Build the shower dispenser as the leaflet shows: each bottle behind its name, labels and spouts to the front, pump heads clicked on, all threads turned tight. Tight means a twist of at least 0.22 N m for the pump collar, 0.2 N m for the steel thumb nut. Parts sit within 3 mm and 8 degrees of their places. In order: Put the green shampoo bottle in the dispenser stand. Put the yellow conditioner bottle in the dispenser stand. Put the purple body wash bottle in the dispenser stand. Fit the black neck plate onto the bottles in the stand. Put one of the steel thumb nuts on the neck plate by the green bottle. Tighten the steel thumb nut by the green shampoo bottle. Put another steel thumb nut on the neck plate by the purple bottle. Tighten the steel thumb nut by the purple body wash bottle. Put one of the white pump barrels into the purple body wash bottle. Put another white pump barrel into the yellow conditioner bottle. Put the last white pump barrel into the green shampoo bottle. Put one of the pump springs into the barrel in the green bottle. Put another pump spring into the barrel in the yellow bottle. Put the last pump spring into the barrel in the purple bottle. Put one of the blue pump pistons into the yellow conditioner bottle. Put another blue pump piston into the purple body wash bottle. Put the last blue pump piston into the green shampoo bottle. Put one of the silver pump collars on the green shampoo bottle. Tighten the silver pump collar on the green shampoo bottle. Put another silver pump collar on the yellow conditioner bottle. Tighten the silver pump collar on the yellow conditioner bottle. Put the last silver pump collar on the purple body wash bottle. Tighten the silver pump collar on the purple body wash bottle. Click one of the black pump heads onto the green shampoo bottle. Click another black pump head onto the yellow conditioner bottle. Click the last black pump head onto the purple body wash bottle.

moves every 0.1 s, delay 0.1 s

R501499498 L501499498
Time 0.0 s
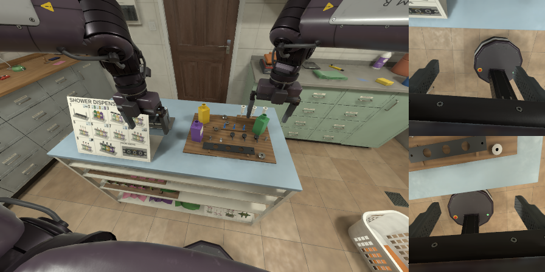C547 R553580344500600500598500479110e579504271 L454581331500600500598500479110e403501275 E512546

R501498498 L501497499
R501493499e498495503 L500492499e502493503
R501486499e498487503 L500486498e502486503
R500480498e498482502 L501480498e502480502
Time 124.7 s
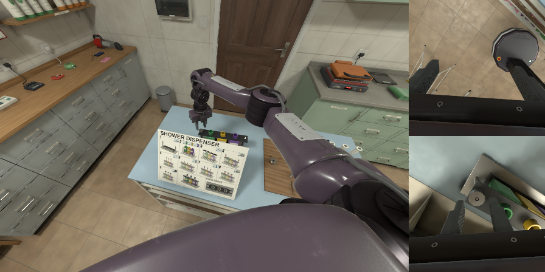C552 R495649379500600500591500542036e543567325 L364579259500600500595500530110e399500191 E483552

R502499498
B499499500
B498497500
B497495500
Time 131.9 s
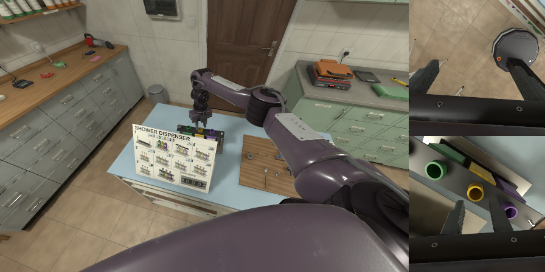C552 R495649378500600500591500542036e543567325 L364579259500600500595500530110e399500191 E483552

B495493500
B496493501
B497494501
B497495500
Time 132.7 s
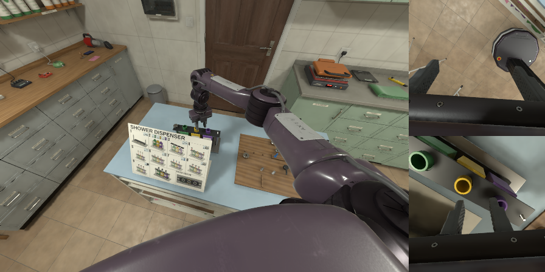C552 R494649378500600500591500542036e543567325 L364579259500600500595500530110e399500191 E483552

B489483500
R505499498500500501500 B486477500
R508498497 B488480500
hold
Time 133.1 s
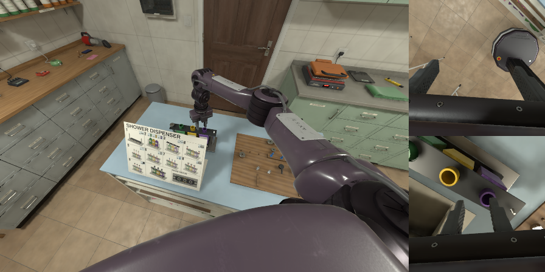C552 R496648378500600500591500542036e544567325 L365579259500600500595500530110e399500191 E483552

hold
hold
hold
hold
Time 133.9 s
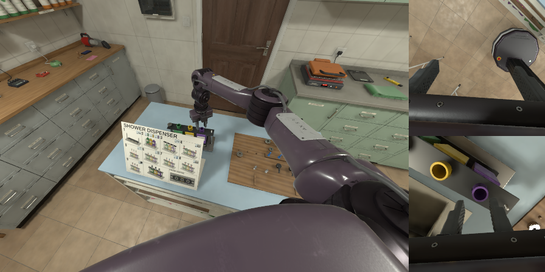C552 R495648379499600500591500542036e543567325 L364578259500600500595500530110e399500191 E483552

hold
R512500498500492500503 L498501500
R530501496500484500505e533495502
R548502494501476500500e547486502
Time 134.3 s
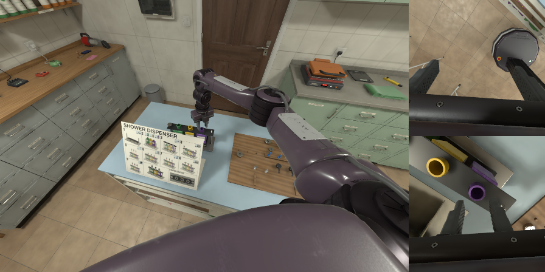C552 R499649378500600500587500550036e547567325 L364579259501600500595499530110e400500191 E483552

R559504492500469500506e549479499
R561510491499467500500e544479495
R558514491500467500500e540488494
R555517492500467500500e538495489
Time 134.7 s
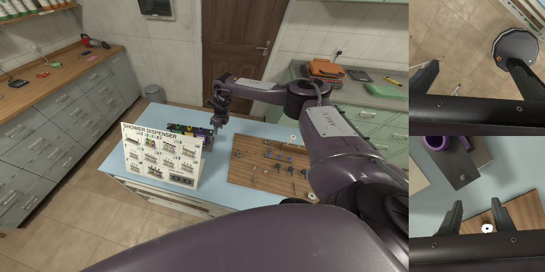C552 R522653375500600500555500583042e567559325 L364579259500600500595500530110e398500191 E483552

R555518493500468500500
R555518493500468500500
R557519492500468500500
R557518492500468500500
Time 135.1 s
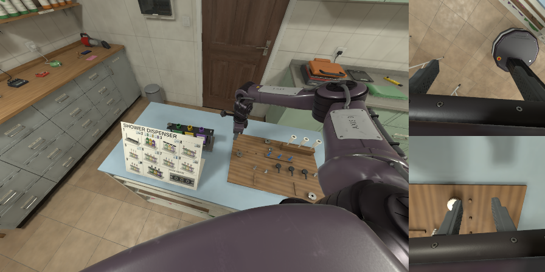C552 R547661372500600500509500600042e585558319 L364578259500600500595500530110e399500191 E483552

R557518492500467500500
R556518493501467500500
R555519493501468500500
R555518493500468499500
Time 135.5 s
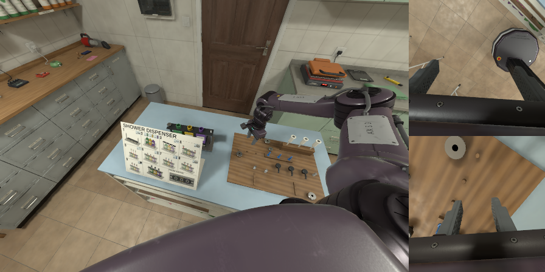C552 R572669370499600500460500592042e595558313 L364578259500600500595500530110e398500191 E483552

R555518492500468499500e510508492
R552517493500470500500e509512491
R547515493501473500500e507511494
R535511495501479500500e502506497
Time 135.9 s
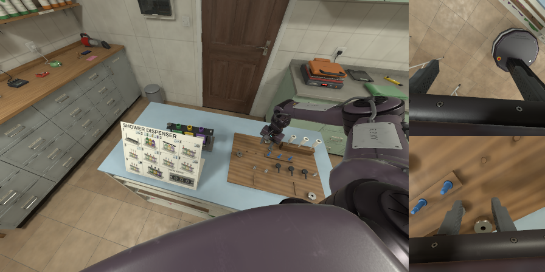C552 R598678367500600500420500560042e601562307 L364578259500600500595500530110e398500191 E483552

R522506497500486500500e499507499
R510502498500493500500
R503500498
hold
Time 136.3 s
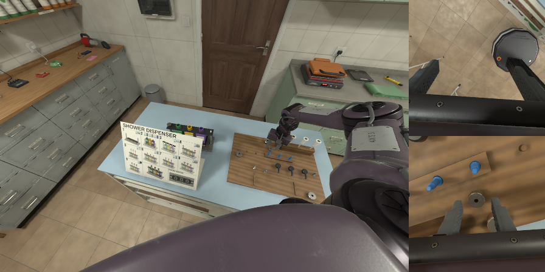C552 R604680366500600500413500548042e602564307 L364578259500600500595500530110e398500192 E483552

hold
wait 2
R499499499
R498499499
hold
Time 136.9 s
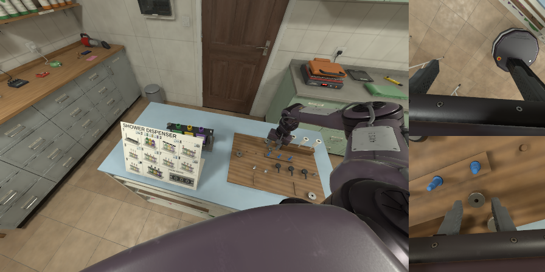C552 R604680366500600500413500549042e602564306 L364578259500600500595500530110e398500192 E483552

hold
hold
R500506498
R501513498
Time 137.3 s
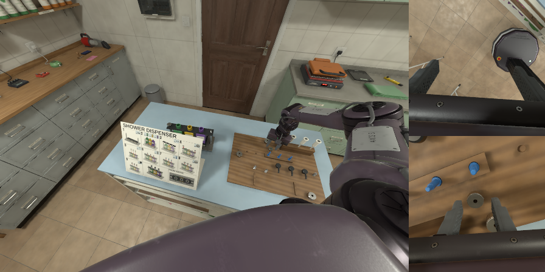C552 R603680366500600500413500549042e602564307 L364578259500600500595500530110e398500192 E483552

R501515499
R500512500500500500460
R500506499501501500460
R500501498501501500460
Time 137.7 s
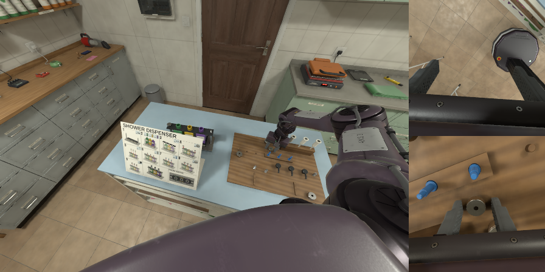C552 R603687366500600500413500549042e599568308 L364578259500600500595500530110e398500191 E483552

hold
R499499499500500500462
hold
hold
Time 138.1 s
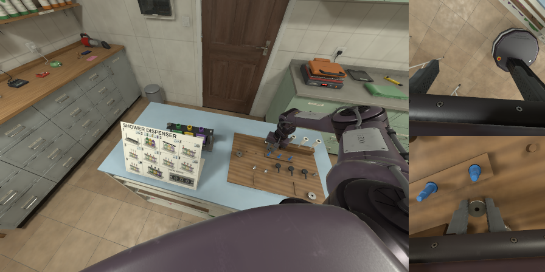C552 R604687366500600500413500550024e599568308 L364578259500600500595500530110e398500192 E483552

hold
hold
R500499499
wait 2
R500497499
R500494499
R500491498
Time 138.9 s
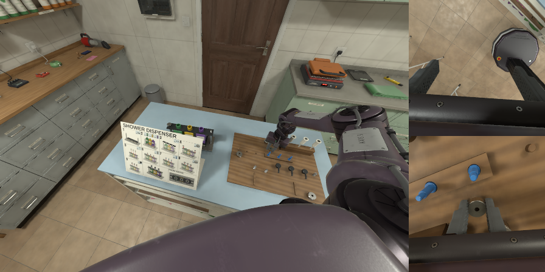C552 R604686366500600500413500550024e600567308 L364578259500600500595500530110e398500191 E483552

R499488498
R495482500500496500500
R486478501500489500500
R471479503500477500500
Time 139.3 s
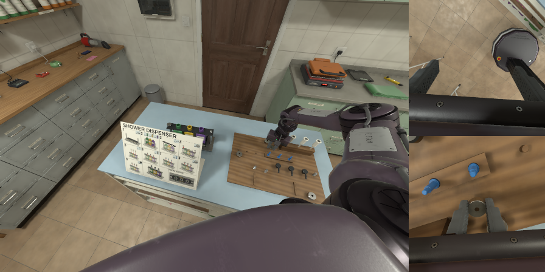C552 R602680366500600500411500545024e602563306 L364578259500600500595500530110e398500191 E483552

R458482505500466499500
R451483507500461499500
R450482507500460500500
R450482507499460500500
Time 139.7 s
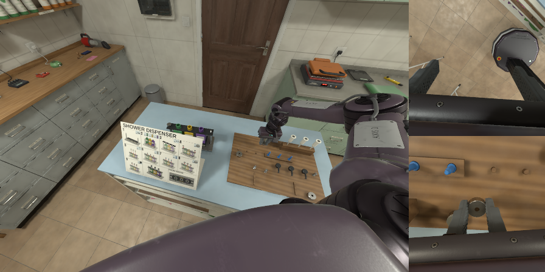C552 R586673369500600501400500503024e599559309 L364578259500600500595500530110e398500192 E483552

R451482507499461500500
R451482506500461500500
R452483506500461500500e476497514
R451483506500460500500
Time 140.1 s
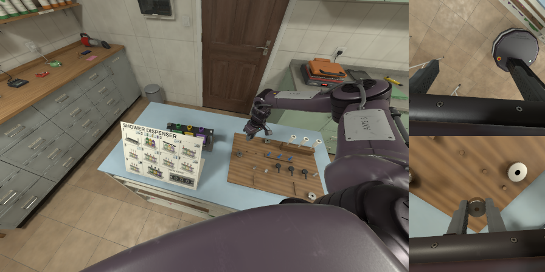C552 R561664373501600500421501438024e589554317 L364578259500600500595500530110e399500191 E483552

R451482507500460501500
R451482508500460501500
R452483507500461500500e464497513
R451483506500461500500
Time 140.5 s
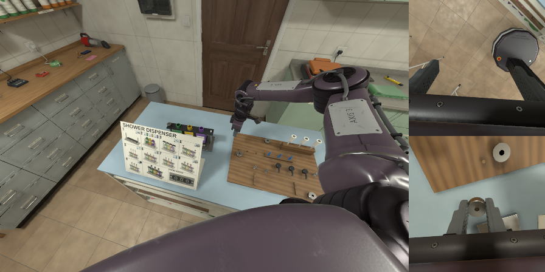C552 R542657376500600500465500406024e579550321 L364577259500600500595500530110e399500191 E483552

R452484506500461500500
R455485506500463500500
R461489505500468500500
R471495504501476500500
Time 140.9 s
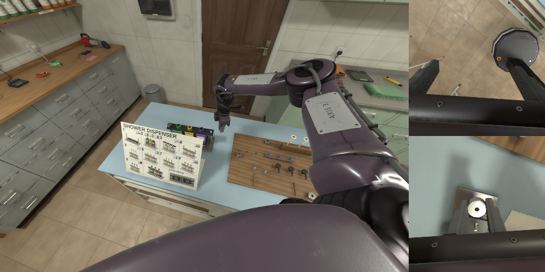C552 R521652379500600500523500403024e562548326 L364579259500600500595500530110e399500191 E483552

R483500502501484500500
R493501500500492501500
hold
R502500499500500500500
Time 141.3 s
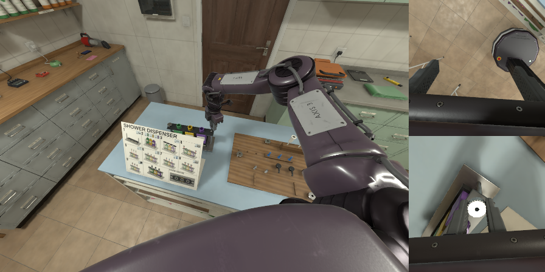C552 R512651380500600500548500412024e554548326 L364579259500600500595500530110e399500191 E483552

hold
hold
R501499499
hold
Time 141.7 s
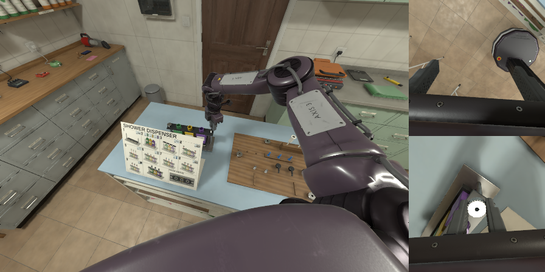C552 R512651380500600500548500412024e553548326 L364579259500600500595500530110e399500191 E483552

R503499499
hold
R503499499
hold
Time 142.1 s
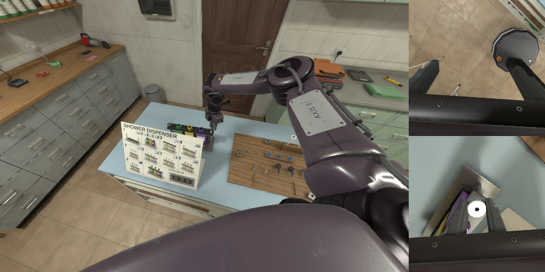C552 R512651380500600500548500412024e553548326 L364579259500600500595500530110e399500191 E483552

hold
hold
R500500498
R499500497
R498500496
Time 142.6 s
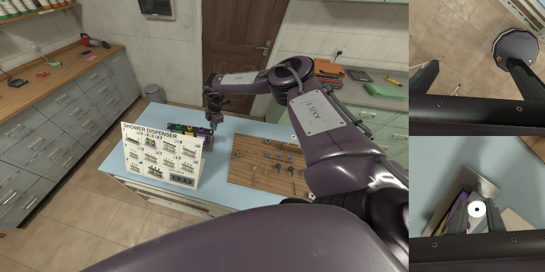C552 R512651380500600500548500412024e553548326 L364579259500600500595500530110e399500191 E483552

R497500495
R497500495
R498500495
R499502496
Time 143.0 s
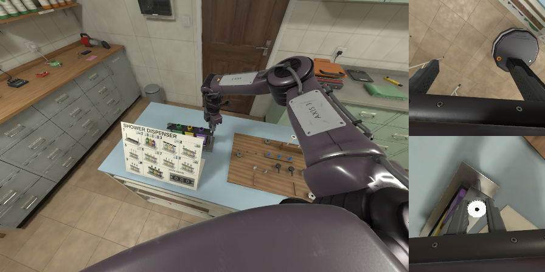C552 R510651379500600500548500412024e553548326 L364579259500600500595500530110e399500191 E483552

R500503498
R501504499
hold
R502502498
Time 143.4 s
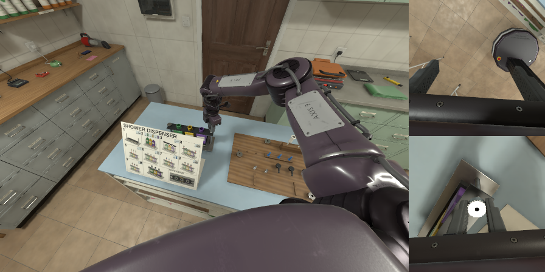C552 R509653378500600500548500412024e553549326 L364579259500600500595500530110e399500191 E483552

hold
R501501499
R501501499
R501502499
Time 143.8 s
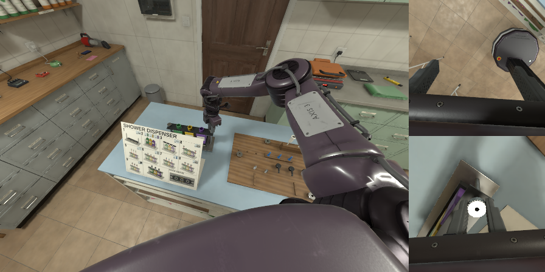C552 R509654378500600500548500412024e552549326 L364579259500600500595500530110e399500191 E483552

R502502499
R502502499
R501503499
R501504499
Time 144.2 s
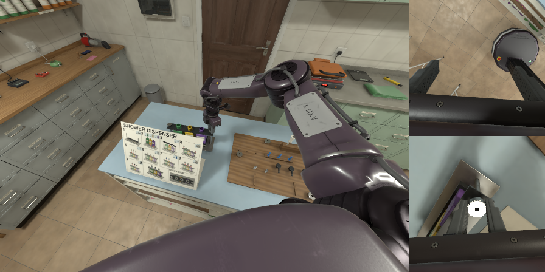C552 R509655378500600500548500412024e552550326 L364579259500600500595500530110e399500191 E483552

R501503499
R501501499
hold
hold
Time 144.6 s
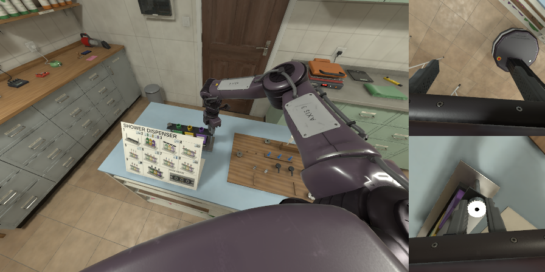C552 R509656378501600500548500412024e551551327 L364579259500600500595500530110e399500191 E483552

R501501499500522500500
R501501499501545500500
R501501499501553501500
R501501499501554501500
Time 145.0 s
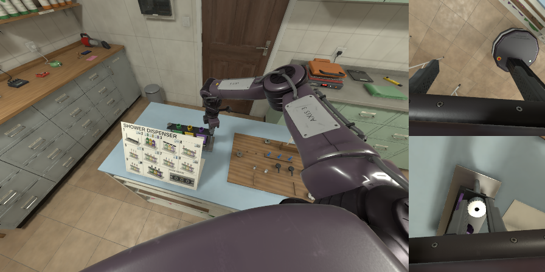C552 R509656378501600500517500401024e552553327 L364579259500600500595500530110e399500191 E483552

R501501499501554500500
R501501500500554500500
R501501500501554501500
R501501500501554500500
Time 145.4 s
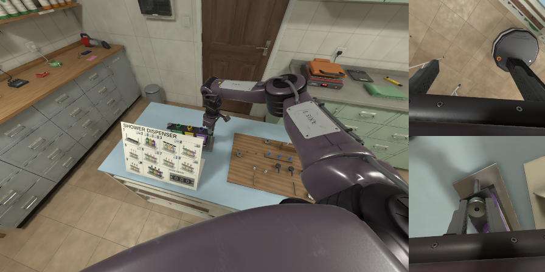C552 R509656378501600500432500427024e555560326 L364579259500600500595500530110e399500191 E483552

R501501500500554500500
R501501500501554500500
R501501500501554500500e497504500
R501501500501554500500e495500501
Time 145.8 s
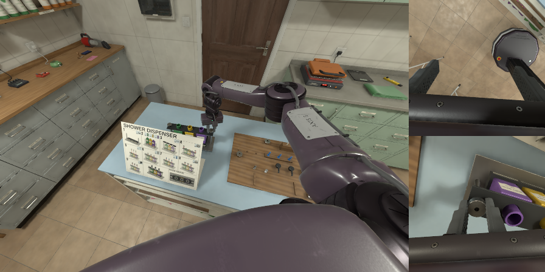C552 R509656378501600500400501490024e555563326 L364579259500600500595500530110e399500192 E483552

R501502500501554500500
R501502500501554500500e496501500
R501502500501554500500
R501502500501553500500e497501500
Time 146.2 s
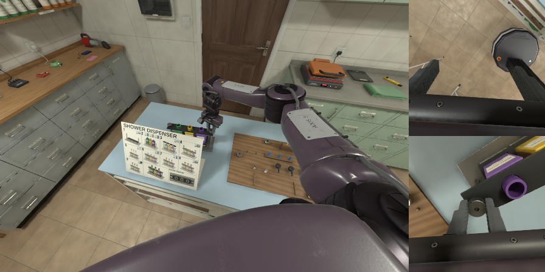C552 R509656379500600500425500566024e555563326 L364579259500600500595500530110e399500192 E483552

R501502500501553500500e497499500
R501502500501554500500
R501502500501554501500e498502501
R502502499501554501500
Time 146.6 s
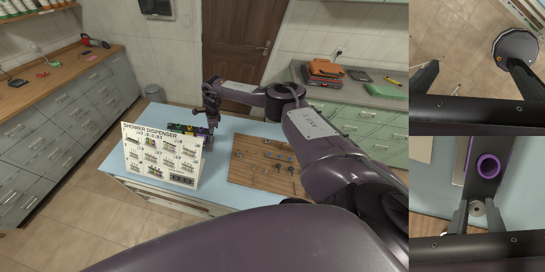C552 R509656379501600500507500600024e555563326 L364578259500600500595500530110e399500192 E483552

R502502499500554500500e496501500
R501502499500554500500e496499499
R501502499501554500500
R501502499500553500500e496502499
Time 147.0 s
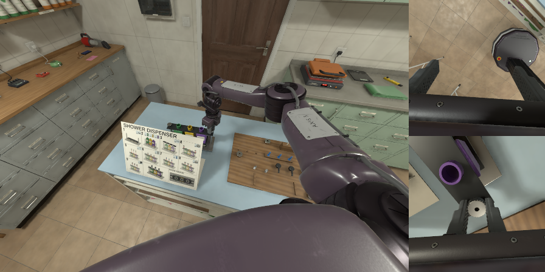C552 R509656379501600500578500563024e555564326 L364578259500600500595500530110e399500192 E483552

R501502499500553501500
R501502499501554500511
R501502499500554500500e496507499
R501502499500550501500
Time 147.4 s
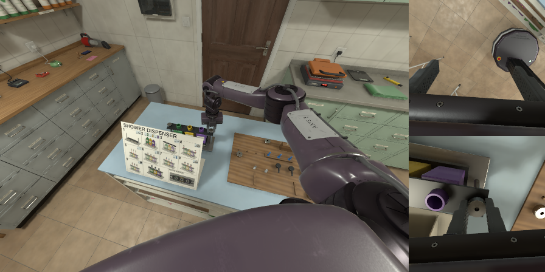C552 R509656379501600500600499496024e555565326 L364578259500600500595500530110e399500192 E483552

R501502499501531500500
R502500499500511500500
hold
hold
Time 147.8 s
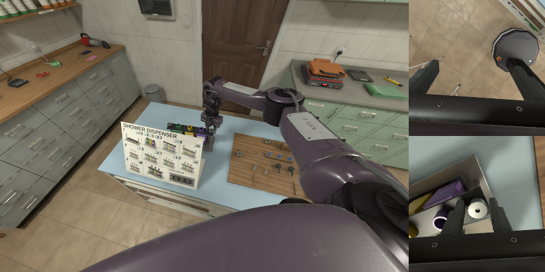C552 R509657378501600500587499450035e556567325 L364578259500600500595500530110e399500191 E483552

hold
hold
hold
R501500499500477500500
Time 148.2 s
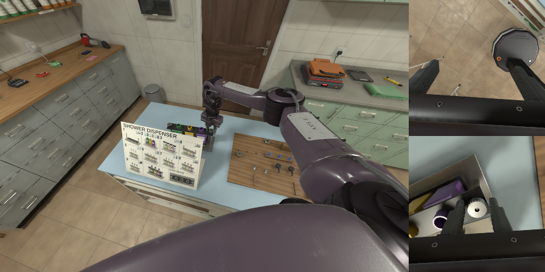C552 R509657378500600500587500450035e556567325 L364578259500600500595500530110e399500191 E483552

R501500499500453500500
R501499499500446500500e495488501
R501498499500446500500e494484501
R502498499500446500500
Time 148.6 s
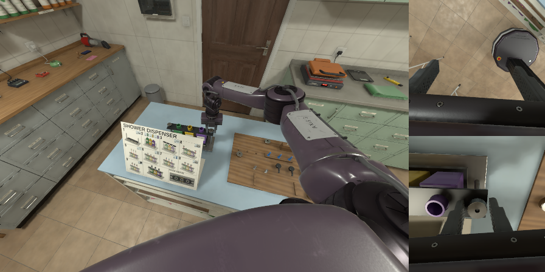C552 R509657378500600500600500504035e555563326 L364578259500600500595500530110e399500191 E483552

R502499498500445500500
R502500498500446500500
R501499499500446500500
R502500499500445500500
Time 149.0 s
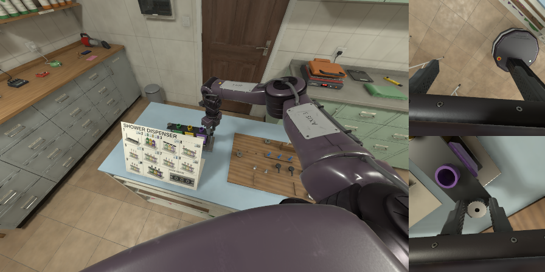C552 R509657378500600500564500577035e555559326 L364579259500600500595500530110e399500191 E483552

R502499499500445500500e492488502
R501499499500446500500
R501498499500446500500
R501499498500446500500e495497501
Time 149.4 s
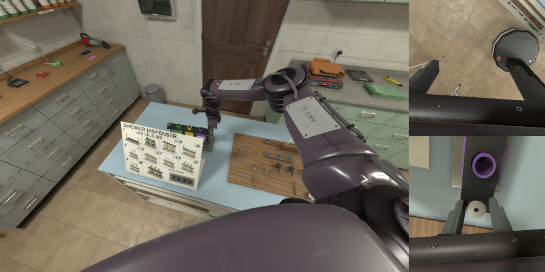C552 R509657378500600500475500597035e552552326 L364578259500600500595500530110e399500191 E483552

R502499499500446500500e497502500
R503500499500446500500e498503500
R502500499500446500500e497503500
R501499499500445500500e496502499
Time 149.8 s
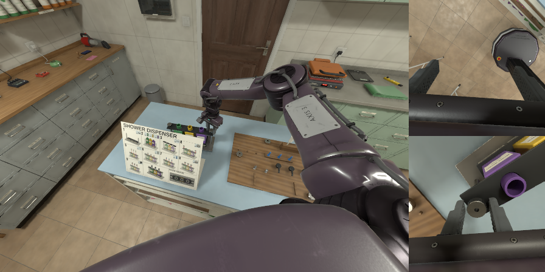C552 R509657378500600500412500547035e552552326 L364578259500600500595500530110e399500191 E483552

R501499499500445500500e496502499
R501499499500446500500e497503501
R502499499500446500500e497502499
R502500499500445500500e496500501
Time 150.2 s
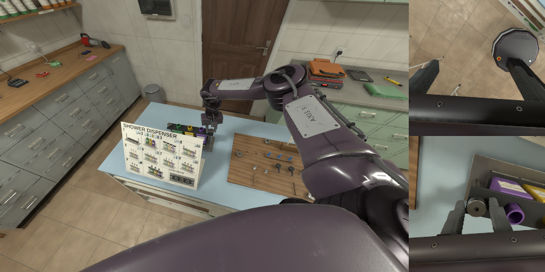C552 R509657378501600500406501466035e552552326 L364579259500600500595500530110e399500191 E483552

R501499499500445500500e496501500
R501499499499446500500e495503501
R502499499499446500500e496503501
R502499499500446500500e497502500
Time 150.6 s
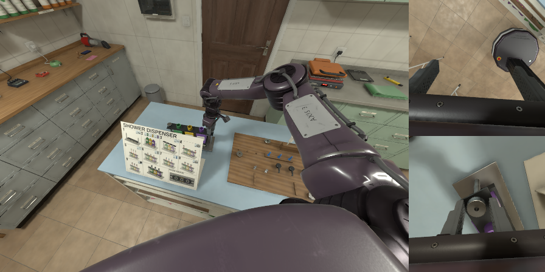C552 R509656378501600500453500412035e552552326 L364578259500600500595500530110e399500191 E483552

R501500499500445500465
R501500498500445500500
R501499498500449500500
R501498499500469500500
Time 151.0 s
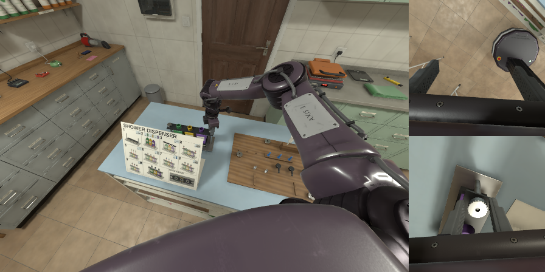C552 R509657378501600500544500410025e550549326 L364579259500600500595500530110e399500191 E483552

R502499500500490501500
hold
hold
hold
